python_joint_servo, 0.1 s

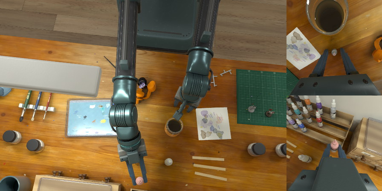R joints -5 230 230 17 -43 -22, 1078 -28 95, 71 26 -65, 34 -94 -1, 23. L joints -5 164 185 0 -89 166, 803 100 13, 2 -1 -100, -33 -95 0, 42. Torso joints 513. Camera 1051 -17 955, -28 -4 -96, -12 99 0
right.servo_j([-0.093, 0.230, 0.230, 0.293, -0.748, -0.380])
right.gripper.move(0.023)
left.servo_j([-0.091, 0.164, 0.185, 0.006, -1.546, 2.901])
left.gripper.move(0.042)
torso.move(0.513)

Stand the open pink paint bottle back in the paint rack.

right.gripper.move(0.019)
left.servo_j([-0.092, 0.143, 0.164, 0.002, -1.382, 2.901])
